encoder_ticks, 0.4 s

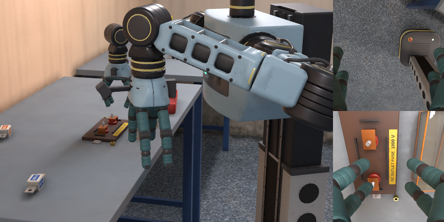R joints 108 115 -111 127 81 -91 -139, 292 -448 952, 0 -1 -100, -89 45 0, 46, tips 19 -31 131, 19 31 131, -19 31 130, -19 -30 131. L joints 102 86 -80 121 -77 109 -53, 364 362 1104, 0 0 -100, 0 -100 0, 112, tips 19 66 131, 19 -66 131, -19 -66 131, -19 66 131. Torso joints 722. Base. Camera 558 1280 1466, -23 -93 -30, -97 24 0
3273,3354,786,3498,2970,1016,465,46,19,-31,131,19,31,131,-19,31,130,-19,-30,131,3212,3029,1137,3423,1166,3283,1442,112,19,66,131,19,-66,131,-19,-66,131,-19,66,131,722,0,0,2048

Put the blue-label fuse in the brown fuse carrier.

3272,3360,787,3497,2970,1017,458,47,19,-31,131,19,31,131,-19,32,130,-19,-31,131,3215,3029,1139,3430,1169,3286,1449,112,19,66,131,19,-66,131,-19,-66,131,-19,66,131,722,22,26,2049
